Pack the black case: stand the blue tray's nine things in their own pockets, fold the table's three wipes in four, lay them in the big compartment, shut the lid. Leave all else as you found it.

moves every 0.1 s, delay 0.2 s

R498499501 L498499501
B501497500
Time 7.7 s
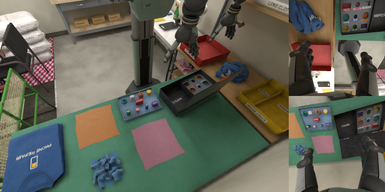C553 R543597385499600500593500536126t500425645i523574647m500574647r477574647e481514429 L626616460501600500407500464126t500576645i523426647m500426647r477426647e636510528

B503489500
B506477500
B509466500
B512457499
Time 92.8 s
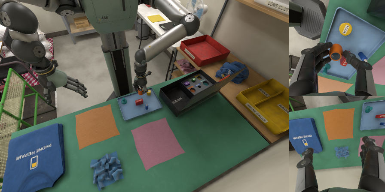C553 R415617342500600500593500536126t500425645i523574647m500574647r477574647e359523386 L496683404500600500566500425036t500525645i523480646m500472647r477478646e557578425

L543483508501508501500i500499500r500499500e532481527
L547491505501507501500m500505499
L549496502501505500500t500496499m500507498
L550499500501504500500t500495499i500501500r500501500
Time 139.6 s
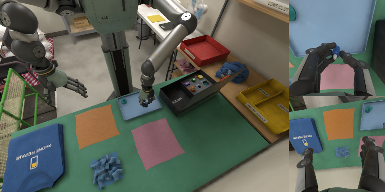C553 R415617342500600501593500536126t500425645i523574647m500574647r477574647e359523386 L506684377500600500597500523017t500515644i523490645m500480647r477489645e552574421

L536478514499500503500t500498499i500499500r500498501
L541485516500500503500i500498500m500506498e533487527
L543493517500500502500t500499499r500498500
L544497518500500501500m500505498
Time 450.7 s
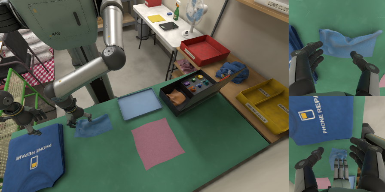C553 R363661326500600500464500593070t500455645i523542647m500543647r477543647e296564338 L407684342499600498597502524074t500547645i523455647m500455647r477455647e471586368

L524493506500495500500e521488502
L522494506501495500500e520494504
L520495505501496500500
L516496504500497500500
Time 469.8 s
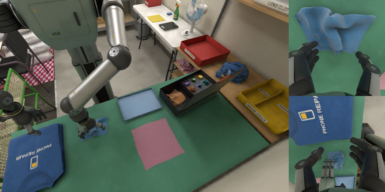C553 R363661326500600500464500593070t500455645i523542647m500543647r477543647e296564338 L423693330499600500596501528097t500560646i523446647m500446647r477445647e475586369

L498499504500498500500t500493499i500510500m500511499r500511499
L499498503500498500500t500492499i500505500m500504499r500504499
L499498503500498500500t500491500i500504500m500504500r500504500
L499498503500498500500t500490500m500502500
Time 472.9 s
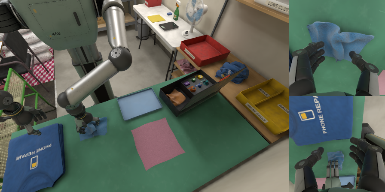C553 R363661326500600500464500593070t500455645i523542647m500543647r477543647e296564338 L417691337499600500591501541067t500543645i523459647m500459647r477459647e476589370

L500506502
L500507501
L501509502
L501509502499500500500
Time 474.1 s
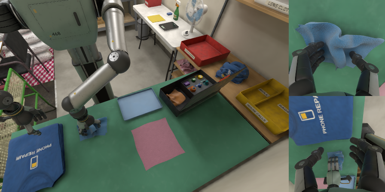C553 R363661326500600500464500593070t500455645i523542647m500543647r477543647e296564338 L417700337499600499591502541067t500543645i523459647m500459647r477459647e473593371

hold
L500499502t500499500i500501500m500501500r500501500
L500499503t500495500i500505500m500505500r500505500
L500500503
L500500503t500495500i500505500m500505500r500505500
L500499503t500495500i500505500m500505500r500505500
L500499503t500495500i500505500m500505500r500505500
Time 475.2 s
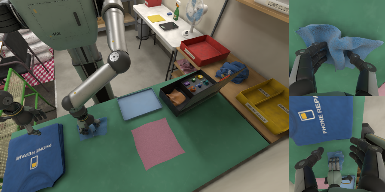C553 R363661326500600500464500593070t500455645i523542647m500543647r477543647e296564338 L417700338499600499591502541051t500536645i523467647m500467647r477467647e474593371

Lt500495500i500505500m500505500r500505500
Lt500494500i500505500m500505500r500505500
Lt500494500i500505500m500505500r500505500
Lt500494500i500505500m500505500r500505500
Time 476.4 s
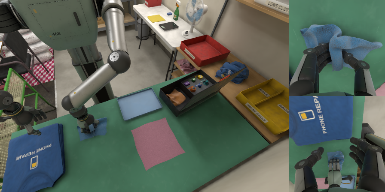C553 R363661326500600500464500593070t500455645i523542647m500543647r477543647e296564338 L417700338499600499591502541017t500518645i523484647m500484647r477482647e474593371

Lt500494500i500506500m500506500r500506500
Lt500494500i500506500m500506500r500506500
Lt500494499i500506499m500506499r500506499
Lt500493499i500506499m500507499r500506499
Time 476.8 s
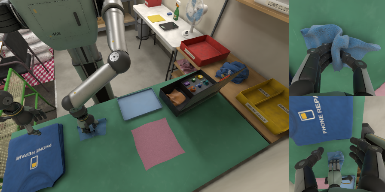C553 R363661326500600500464500593070t500455645i523542647m500543647r477543647e296564338 L417700338499600499591502541006t500513646i523490647m500489647r477489647e474593371

Lt500497499i500506500m500508499r500506500
Li500506500m500503499r500505500
Lr500506499
Lt500492497i500504498m500506498r500502499
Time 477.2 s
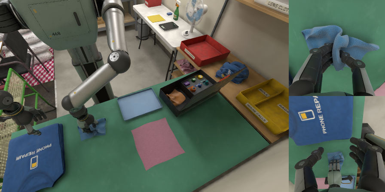C553 R363661326500600500464500593070t500455645i523542647m500543647r477543647e296564338 L417700338499600499591502541003t500511647i523494647m500491648r477494647e474593371

Lt500487495i500505497m500508497r500504498
L501499502t500483493i500507496m500511496r500505497
L501497502t500483492
L501495501r500506497
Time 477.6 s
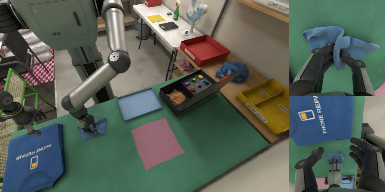C553 R363661326500600500464500593070t500455645i523542647m500543647r477543647e296564338 L417700338499600499591502541003t500512647i523497647m500492648r477496647e474593371

L501492501
L501490501
L500489501t500485493
L500489501
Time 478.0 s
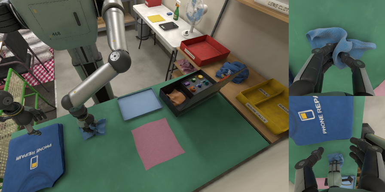C553 R363662326500600500464500593070t500455645i523542647m500543647r477543647e296564338 L417698338499600499591502541001t500510646i523499646m500491648r477498646e475592370

L501489502
L501490501
L501490501
L500489501
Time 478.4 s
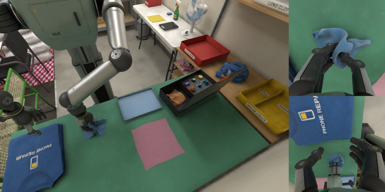C553 R363661326500600500464500593070t500455645i523542647m500543647r477543647e296564338 L417693338499600499591502541001t500510646i523499646m500491648r477499645e476590370

L501489501
L501490501
L500491502
L500492502
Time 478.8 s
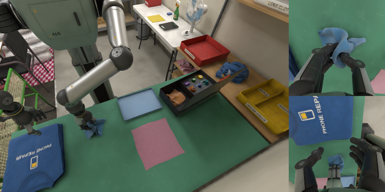C553 R363661326500600500464500593070t500455645i523542647m500543647r477543647e296564338 L417689338499600499591502541001t500510646i523499646m500491648r477499645e477587370

L501493501e498494498
L501495501
hold
hold
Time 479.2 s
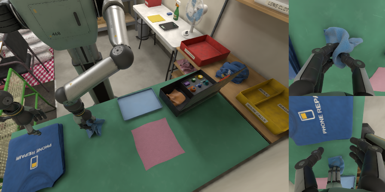C553 R363661326500600500464500593070t500455645i523542647m500543647r477543647e296564338 L417686338499600499591502541001t500510646i523499646m500491648r477499645e478585369

hold
L500495501
L500490501
L500485501
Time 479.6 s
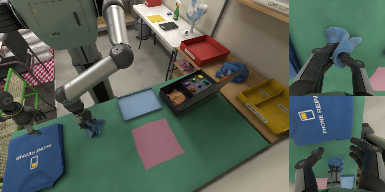C553 R363662326500600500464500593070t500455645i523542647m500543647r477543647e296564338 L417685338499600499591502541001t500510646i523499646m500491648r477499645e478585369

L501482501e499484496
L501481501e498479495
L500481501501499500500e498481496
L500481502e498485497
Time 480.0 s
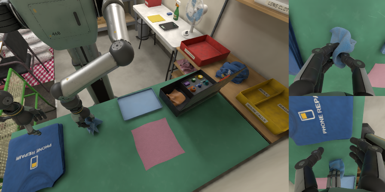C553 R363661326500600500464500593070t500455645i523542647m500543647r477543647e296564338 L417679338499600499591502541001t500510646i523499646m500491648r477499645e478581368

L501481501e498483497
L501482501e498480497
L500485501e498484498
L500488501
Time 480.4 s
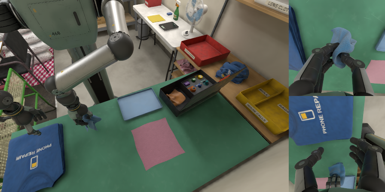C553 R363662326500600500464500593070t500455645i523542647m500543647r477543647e296564338 L417670338499600500591501542001t500510646i523499646m500491648r477499645e479570367

L501492502
L501496502
L501498501
hold
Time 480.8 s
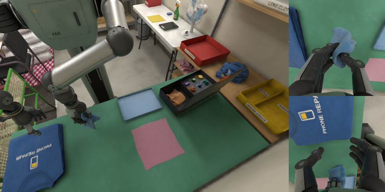C553 R363661326500600500464500593070t500455645i523542647m500543647r477543647e296564338 L417666338499600500591501542001t500510646i523499646m500491648r477499645e479567367

hold
hold
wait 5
L510495506500498500500
Re501500498 L521491512500495500500e519488504
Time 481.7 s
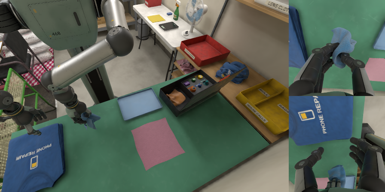C553 R363661326500600500464500593070t500455645i523542647m500543647r477543647e296564338 L417666338499600500591501542001t500510646i523499646m500491648r477499645e479567367

Re501500498 L532488517500492500500e528480508
L538486521500491499500e536483511
L541484522500490499500e541490516
L541484522500490500500e539487519
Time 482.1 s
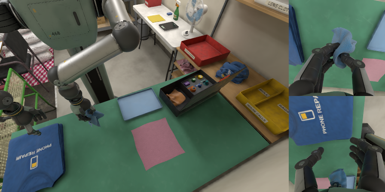C553 R363661326500600500464500593070t500455645i523542647m500543647r477543647e296564338 L425663343499600500588501548001t500510646i523499646m500491648r477499645e487562369

L541484522500490500500e535477521
L541483521500490499500e534475523
L540485522501490499500
L541486522501489499500
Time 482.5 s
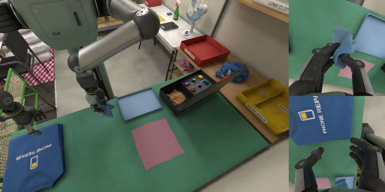C553 R363661326500600500464500593070t500455645i523542647m500543647r477543647e296564338 L442656352499600499580501561001t500510646i523500646m500491648r477500645e504555378

L542489520501487500500
L542492519501485500500
L543494518500484499500e532497536
L542496517500483499500e529497537
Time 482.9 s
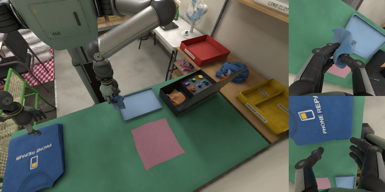C553 R363661326500600500464500593070t500455645i523542647m500543647r477543647e296564338 L460651362500600499568500573001t500510646i523500646m500491648r477500645e520550392

L542497517500483500500e527501540
L543498517500482500500e525503542
L543498517501483500500e521503541
L543497517501483499500
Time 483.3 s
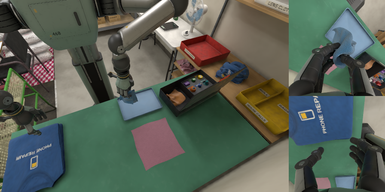C553 R363661326500600500464500593070t500455645i523542647m500543647r477543647e296564338 L481649371500600499544501590001t500509646i523500646m500490649r477500645e535550415

L542497516500482499500
L543497517500482500500
L543497517500483500500
L542497517500483499500
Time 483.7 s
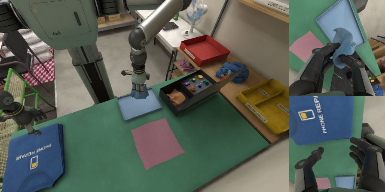C553 R363661326500600500464500593070t500455645i523542647m500543647r477543647e296564338 L497648377500600500521500598001t500509646i523500646m500490649r477500645e541552430

L542498517500483499500
L543499516500483499500
L544499516500485499500
L544500516500487499500
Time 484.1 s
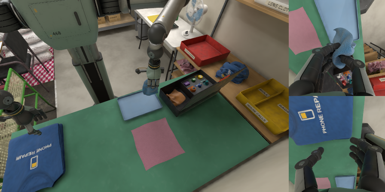C553 R363661327500600500464500593070t500455645i523542647m500543647r477543647e296564338 L516647385500600500495500600001t500509646i523500645m500490649r477500645e544556449

L544501515500487500500
L545501516500486500500
L545501516500486499500
L543502515501487499500
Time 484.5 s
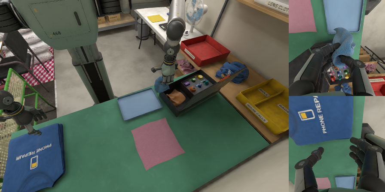C553 R363661327500600500464500593070t500455645i523542647m500543647r477543647e296564338 L538648394499600500471500596001t500509646i523500645m500490649r477501645e543561465

L540505515501488499500
L534511514501489500500
L521524512504493501500
L509535510508498503500e503498474
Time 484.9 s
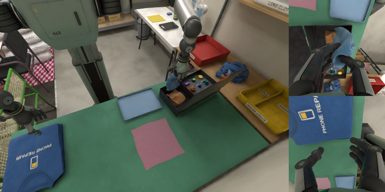C553 R363661327500600500464500593070t500455645i523542647m500543647r477543647e296564338 L555649400500600501455499589001t500509645i523501645m500490649r477501645e542562468

L501538509509500504500e502498468
L497535508509500504500e502501468
L495527508507500503500
L496516506504500502500
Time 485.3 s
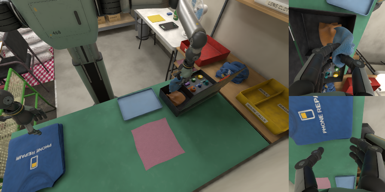C553 R363661326500600500464500593070t500455645i523542647m500543647r477543647e296564338 L561663405494599510450488586001t500509645i523501645m500490649r477501645e544562460

L497507505502500501500
hold
L499499500500500500500
L499499500
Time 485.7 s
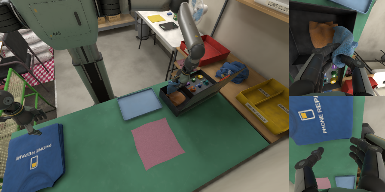C553 R363661327500600500464500593070t500455645i523542647m500543647r477543647e296564338 L559672407490598518450479584001t500509645i523501645m500490649r477501645e544564453

hold
hold
hold
L498498500
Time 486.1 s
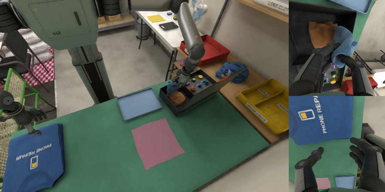C553 R363661326500600500464500593070t500455645i523542647m500543647r477543647e296564338 L559672407490598518450479584001t500509645i523501645m500490649r477501645e544564453

hold
hold
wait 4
L500502499
L500505497
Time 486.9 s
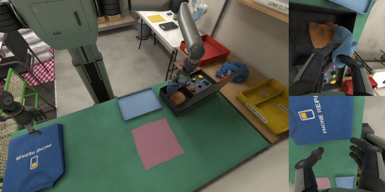C553 R363661326500600500464500593070t500455645i523542647m500543647r477543647e296564338 L559672407490598518450479584001t500509645i523501645m500490649r477501645e544564453

L501508495501500501500
L502509494
L503510494
L503510494500500500500
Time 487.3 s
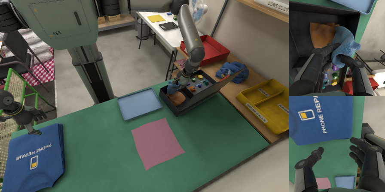C553 R363661327500600500464500593070t500455645i523542647m500543647r477543647e296564338 L560675405489598519451478584001t500509645i523501645m500490649r477501645e544565449

L503510495
L503510494
L503510493
L503510493
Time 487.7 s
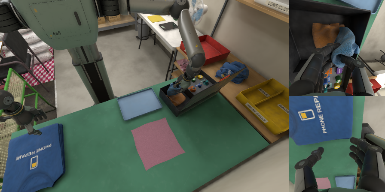C553 R363661327500600500464500593070t500455645i523542647m500543647r477543647e296564338 L562680402488597519451477584001t500509645i523501645m500490649r477501645e544567443

L503510493
L503510493
L503510493
L503510493
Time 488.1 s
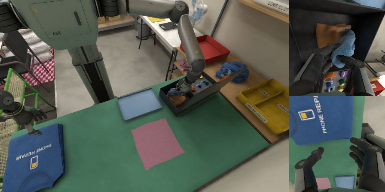C553 R363661326500600500464500593070t500455645i523542647m500543647r477543647e296564338 L563685399488597520451477584001t500509645i523501645m500490649r477501645e543569437

L503509493
L503509493
L503508493499500499500
L503507494
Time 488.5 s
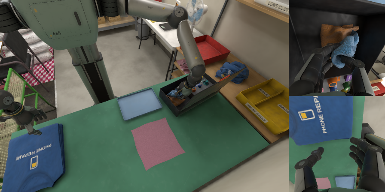C553 R363661326500600500464500593070t500455645i523542647m500543647r477543647e296564338 L565690396488597519451477584001t500509645i523501645m500490649r477501645e541573431

L502505496499500499500
L501503498
L500501500499500500500
hold
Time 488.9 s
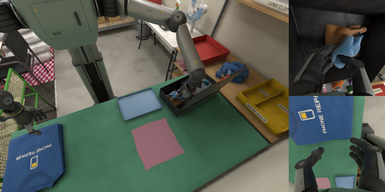C553 R363661326500600500464500593070t500455645i523542647m500543647r477543647e296564338 L567693393489598519450479584001t500509645i523501645m500490649r477501645e540576427

hold
hold
L500499500t500489494i500500499m500510495r500499500
L500499500499500499500t500500497i500491500m500501497r500490501
L499499500498500499500t500512499i500486501m500491498r500481502
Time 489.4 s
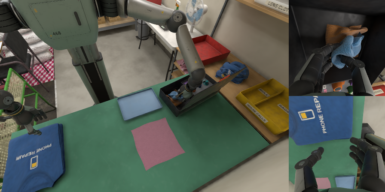C553 R363661327500600500464500593070t500455645i523542647m500543647r477543647e296564338 L567693393489598518451479584001t500509645i523501645m500490649r477501645e540576427

L500499500498500499500t500516500i500481501m500488498r500484501
L500499500498500498500t500517501i500482501m500487499r500483501
L499499500497500498500t500510501m500493500
L500498500
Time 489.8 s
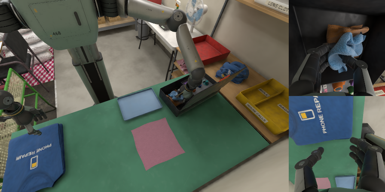C553 R363661326500600500464500593070t500455645i523542647m500543647r477543647e296564338 L567693393490598516450481585014t500515644i523489646m500484647r477487646e540576429

L500498500498500499500t500501500
L500499499498500499500
L500499499497500499500
L499499499497500499500
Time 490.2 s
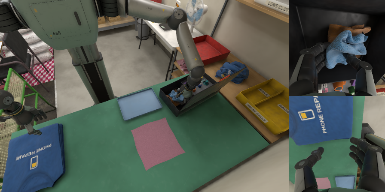C553 R363661327500600500464500593070t500455645i523542647m500543647r477543647e296564338 L568693392492599513450485585030t500525645i523477646m500477647r477477646e541575432

L499499500498500498500
L500499500498500498500
L500498500498500499500
L500498500498500499500
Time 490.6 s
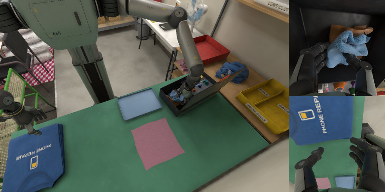C553 R363661327500600500464500593070t500455645i523542647m500543647r477543647e296564338 L568693391495599509450490586030t500525645i523477646m500477647r477477646e542574435

L500499500498500499500
L500499500498500499500
L500499499498500498500
L500499499497500498500
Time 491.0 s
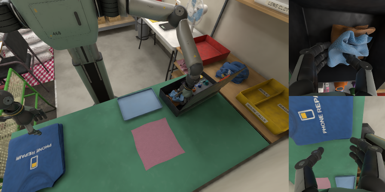C553 R363661326500600500464500593070t500455645i523542647m500543647r477543647e296564338 L569693391496600506449493586030t500525645i523477646m500477647r477477646e542574437

hold
L499499500498500499500
L499498499497500499500
L500498500498500499500
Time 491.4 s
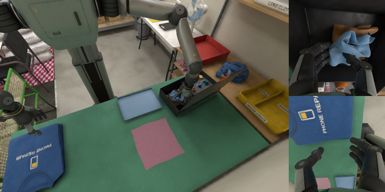C553 R363661327500600500464500593070t500455645i523542647m500543647r477543647e296564338 L569693390499600503449497586030t500525645i523477646m500477647r477477646e543574439

L500499500498500499500
L500499500498500499500
L500499500498500498500
L499499500497500498500
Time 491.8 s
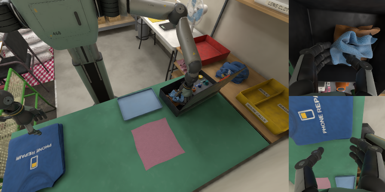C553 R363661327500600500464500593070t500455645i523542647m500543647r477543647e296564338 L569693390500600500449500586030t500525645i523477646m500477647r477477646e543573441

L499499500
L500498500498500499500
L500498499497500499500
L500499500497500499500
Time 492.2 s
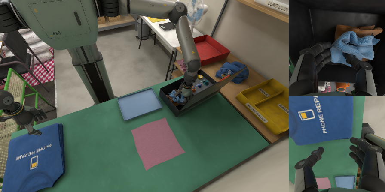C553 R363661327500600500464500593070t500455645i523542647m500543647r477543647e296564338 L569693389502600497449504586030t500525645i523477646m500477647r477477646e543573444

L499499500498500499500
L499499500498500499500
L500498500498500498500
L500498500498500498500
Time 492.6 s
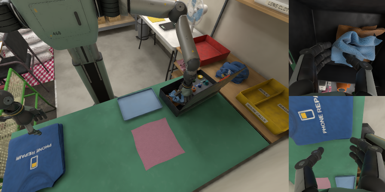C553 R363661327500600500464500593070t500455645i523542647m500543647r477543647e296564338 L570693389504600493449508586030t500525645i523477646m500477647r477477646e544573446

L499499499498500499500
L500499499498500499500
L500499500497500499500
L500499500497500499500
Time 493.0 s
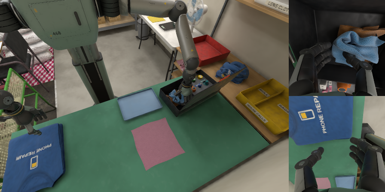C553 R363661327500600500464500593070t500455645i523542647m500543647r477543647e296564338 L570693388506599491450511586030t500525645i523477646m500477647r477477646e544573448

L500498500498500499500
L499498499498500499500
L499499499498500498500
L500499500498500498500
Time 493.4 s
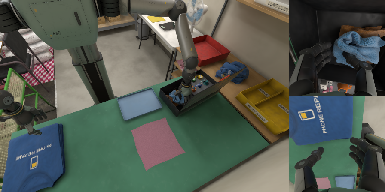C553 R363661327500600500464500593070t500455645i523542647m500543647r477543647e296564338 L570693388508599487450515585030t500525645i523477646m500477647r477477646e544573450

L500498500497500499500
hold
L499499501498500499500
L499499500
